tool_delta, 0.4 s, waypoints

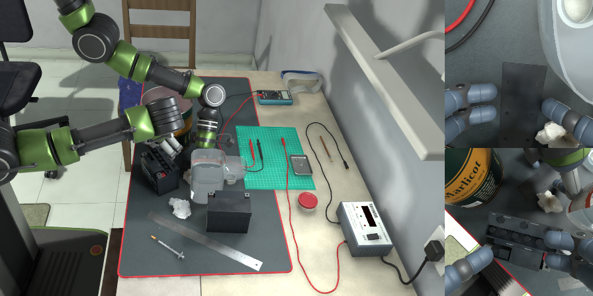R -114 722 780, 13 93 33, 78 11 -61, 48, tips 0 -34 130, 12 32 131, -12 32 131. L 6 861 845, 0 100 -2, -15 -2 -99, 42, tips 0 30 130, 12 -29 130, -12 -29 131. Base. Camera 862, 5 67 74, 100 -7 0

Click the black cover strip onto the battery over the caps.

Rt500500500i500500500m500500500 L499500503500500500492t500495500i500505500m500505500 B500500500
